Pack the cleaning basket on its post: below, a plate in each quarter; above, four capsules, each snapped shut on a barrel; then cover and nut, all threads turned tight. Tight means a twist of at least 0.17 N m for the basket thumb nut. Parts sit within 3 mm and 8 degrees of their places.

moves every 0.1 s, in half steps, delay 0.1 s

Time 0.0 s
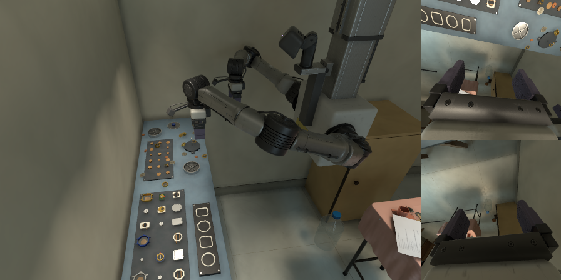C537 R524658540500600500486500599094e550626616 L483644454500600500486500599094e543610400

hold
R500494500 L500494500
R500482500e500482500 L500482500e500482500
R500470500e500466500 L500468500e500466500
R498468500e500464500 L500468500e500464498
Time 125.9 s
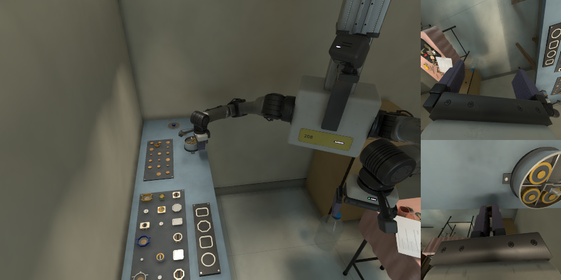C537 R479716519500600500470500595009e535689577 L586637348500600500407500536094e663603375

R404494530
R400500532
R400500530
R398500529
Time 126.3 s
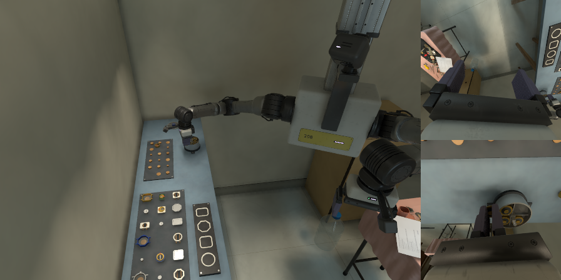C537 R458714525501600500470501595009e523685574 L586637348500600500407500536094e663603375

R400502532
R400502532
R400502532e438464466
R400500530
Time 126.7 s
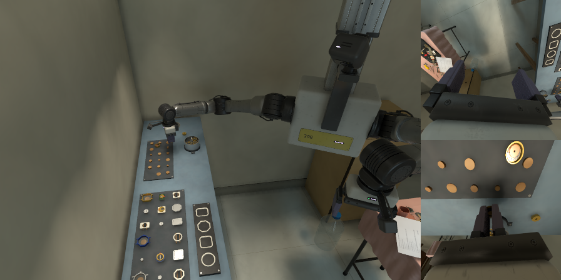C537 R436714532501600499470501595009e511679568 L586637348500600500407500536094e663603375

R406502530
R428516523
R453526515
R477530509
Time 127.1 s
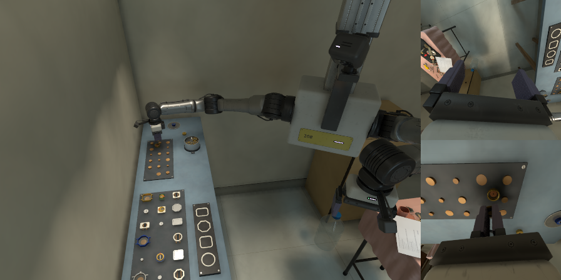C537 R418716537501600499470501595009e498672559 L586637348500600500407500536094e663603375

R492526503
R500518502
hold
hold
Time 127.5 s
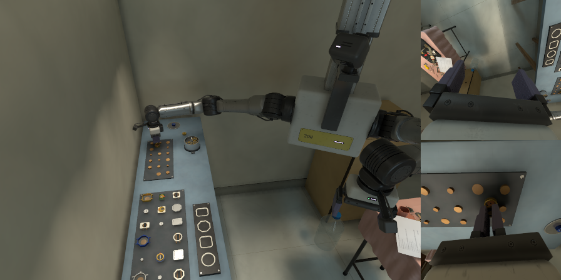C537 R416720538500600500470500595009e496673556 L586637348500600500407500536094e663603375

hold
R502512500
R504522500
R504522500
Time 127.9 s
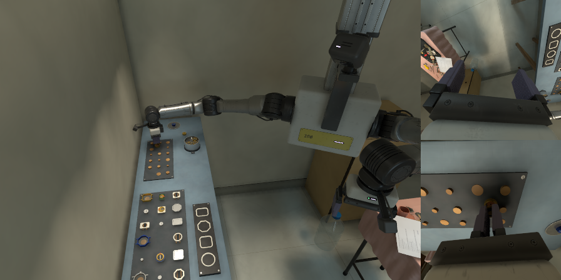C537 R417722538500600500470500595009e496673556 L586637348500600500407500536094e663603375

R502516500
R498516500
R498516500
R500520500
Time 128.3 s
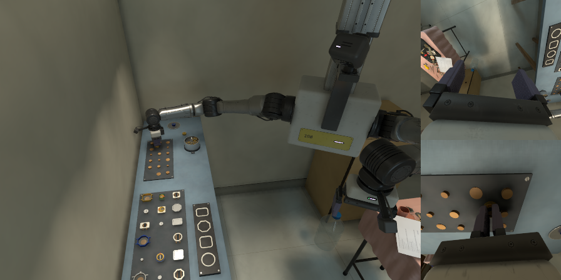C537 R417725538500600500470500595009e497675556 L586637348500600500407500536094e663603375

R504528502
R504534502
R506536502
R506538502
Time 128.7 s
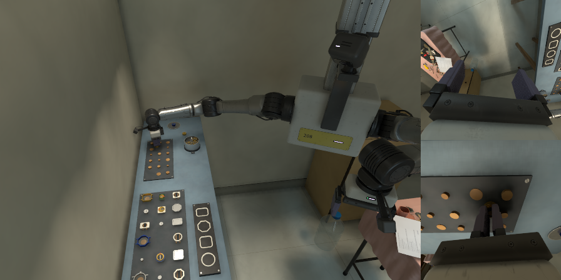C537 R416725538501600500470500595009e496675555 L586637348500600500407500536094e663603374

hold
hold
R506520502
R506502502
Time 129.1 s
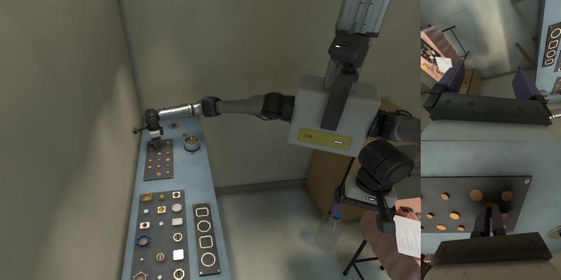C537 R416725538501600500470500595009e496675555 L586637348500600500407500536094e663603374

R506492500
R506480500e503488512
R506456502500504502500
R514440503500510502500
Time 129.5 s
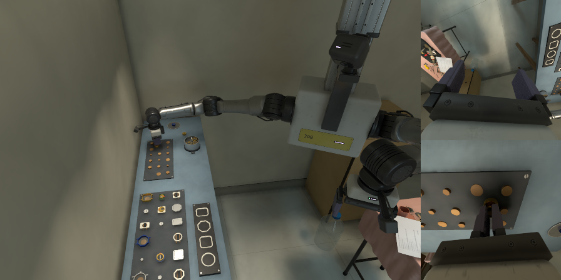C537 R418722538501600500470500596009e497674556 L586637348500600500407500536094e663603375

R544450505500528500500
R572472507500544498500
R592490510500554498500
R600496510500560500500
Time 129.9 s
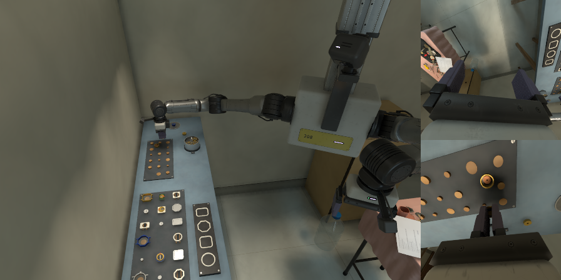C537 R428713539500600500494500600009e504675563 L586637348500600500407500536094e663603375

R601500513500564500500
R602502511500564498500
R596504510500560498500e577540525
R584502507500552498500
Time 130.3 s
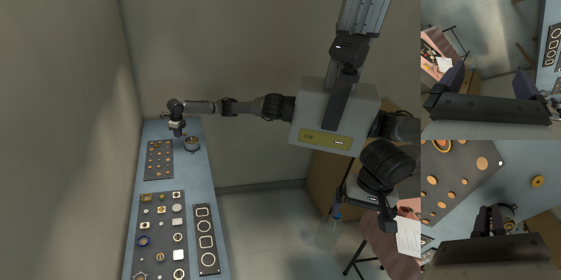C537 R450712542500600500540500592009e521686572 L586637348500600500407500536094e663603375

R560502506500536498500
R532502502498520500500
R510502501498510500500
hold
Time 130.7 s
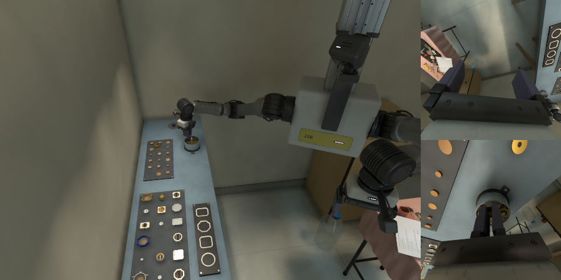C537 R461713543500600500561500579009e532692574 L586637348500600500407500536094e663603375

R500500500500500498500
hold
hold
R494502500
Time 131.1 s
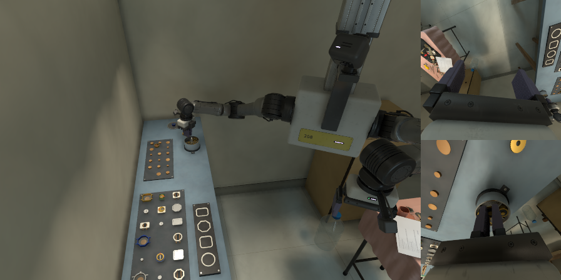C537 R461713543500600500561500579009e532692574 L586637348500600500407500536094e663603375

R482502499
R454502495
R428504491
R410508490
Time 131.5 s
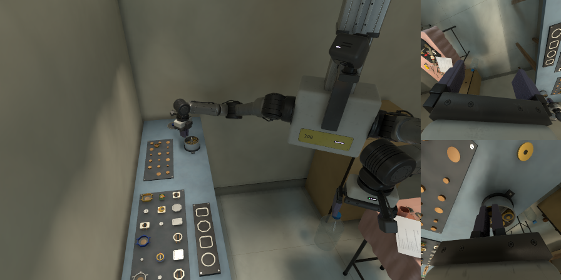C537 R454713542501600500561500579009e528691573 L587637348500600500407500536094e663603375

R406514490
R404516490
R404516490
R406514490
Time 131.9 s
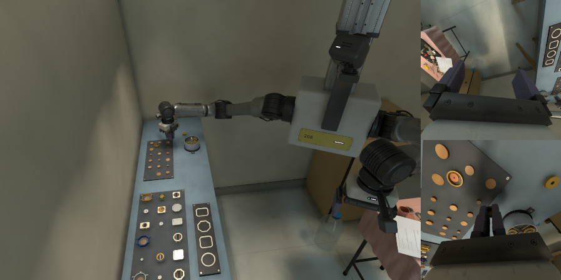C537 R434716540501600500561499579009e512686565 L586637348500600500407500536094e663603375

R414514490
R438514492
R466514496
R486512499
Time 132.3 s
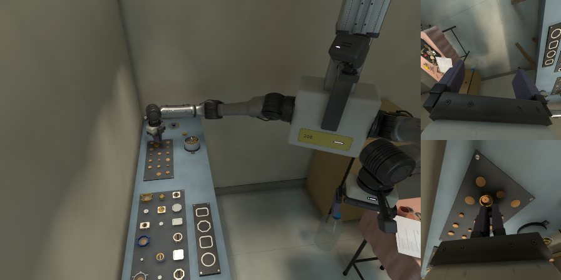C537 R418719538501600500561500579009e498680555 L586637348500600500407500536094e663603375

R496506500
R500502500
hold
hold
R496510498
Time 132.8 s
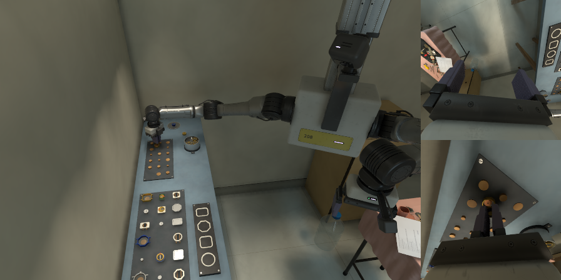C537 R417720538500600500561500579009e497679554 L586637348500600500407500536094e663603375

R494520496e496496496
R494522496
R498518500
R500516500
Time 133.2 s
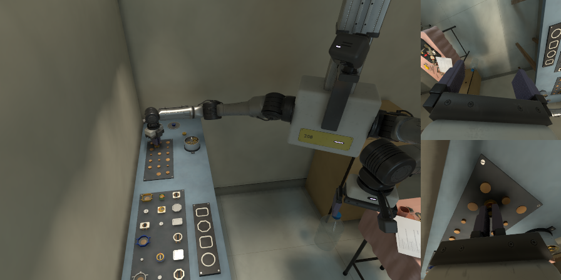C537 R416724538501600500561500579009e496679553 L586637348500600500407500536094e663603375

R502518502
R500518502
R502526502
R504532502
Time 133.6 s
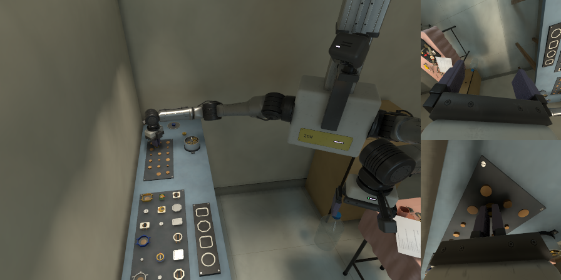C537 R415726538500600500560500580009e496680552 L586637348500600500407500536094e663603375

R506536502
R508536503
hold
hold
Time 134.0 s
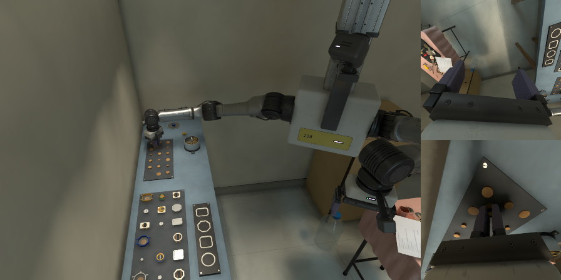C537 R415726538500600500560500580009e496680552 L586637348500600500407500536094e663603374

R508516503
R508498503
R508488503
R504476502
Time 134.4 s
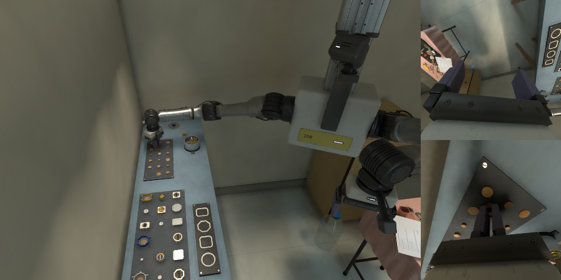C537 R416726538500600500561500580009e496680552 L586637348500600500407500536094e663603375

R506454502
R516440501
R546452505
R574470509
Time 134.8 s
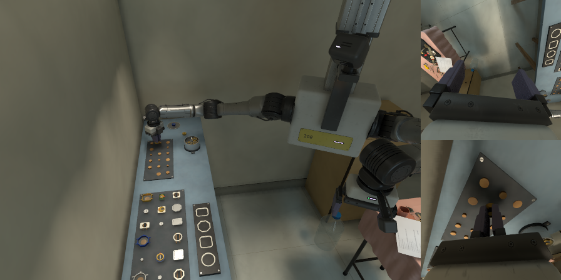C537 R418717538500600500561500580009e498678555 L586637348500600500407500536094e663603375

R593488512e571532555
R600498510e577534551
R602502511e581534545
R602502511
